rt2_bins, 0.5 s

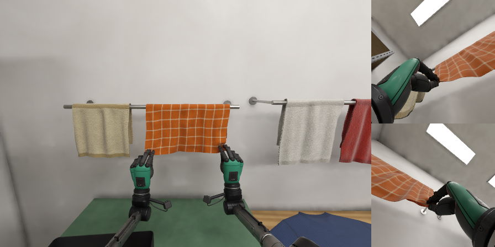R 715 -156 1246, 85 8 53, -53 -4 85, 0, tips 14 40 125, 25 48 125, 7 52 125, -11 43 56, -22 42 51. L 703 146 1231, 85 -6 53, 53 -4 -85, 0, tips 15 -38 126, 24 -46 124, 8 -49 127, -10 -43 56, -22 -42 51. Base. Head 0 9. Camera 117 1 1470, 98 0 -19, 0 -100 0

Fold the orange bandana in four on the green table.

0 122 128 131 128 127 128 255 128 128 128 128 128 128 128 128 128 128 128 128 128 128 128 127 128 128 128 128 128 255 128 128 128 128 128 128 128 128 128 128 128 128 128 128 128 72 127 129 128 128
